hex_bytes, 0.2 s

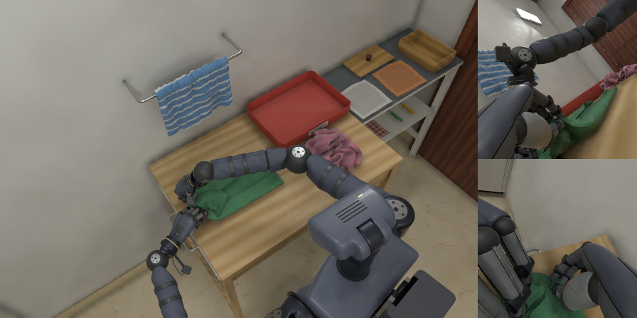R -283 1261 719, 10 99 -3, -95 11 29, 0, tips 15 46 121, 20 58 125, 3 57 124, -13 53 122, -28 55 110. L -223 1232 636, 50 55 67, -33 83 -45, 0, tips 16 -49 121, 21 -61 126, 3 -54 124, -12 -51 121, -27 -53 109. Base. Camera 2099, -7 81 58, 100 8 0

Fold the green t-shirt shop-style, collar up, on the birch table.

800800800800800800FFF8008008008007EF7F88007F38058007F48007FE7F2800800800800800800800FFF800800800800800800800800800800800800800800800800800800
